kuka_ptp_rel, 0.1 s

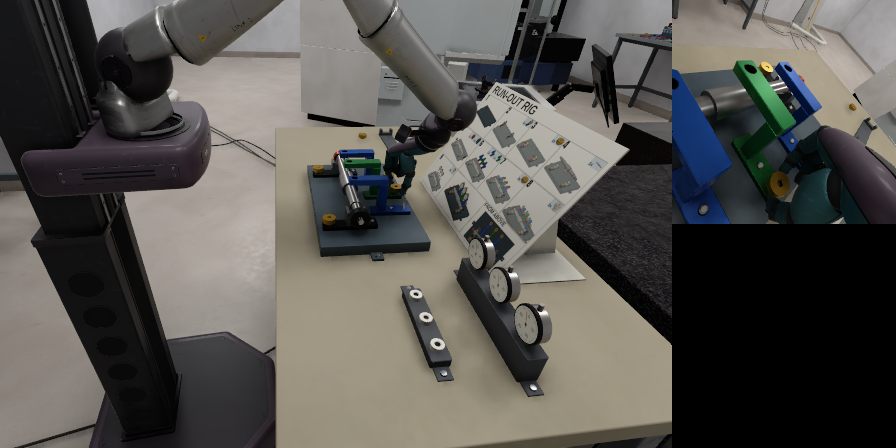R joints 20 63 21 71 15 66 -125, 574 18 914, 0 -1 -100, -34 94 -1, 16, tips 15 26 124, 15 69 125, 7 44 77, -10 41 68, -21 39 62. Torso joints 774. Base. Camera 241 -740 1331, 20 81 -55, 98 -22 4

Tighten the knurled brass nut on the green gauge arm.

GRIP(16.2)
SET_thumb({thumb_x -7.1, thumb_y 1.2, thumb_z -0.1})
SET_index({index_x 6.3, index_y -2.5, index_z -0.1})
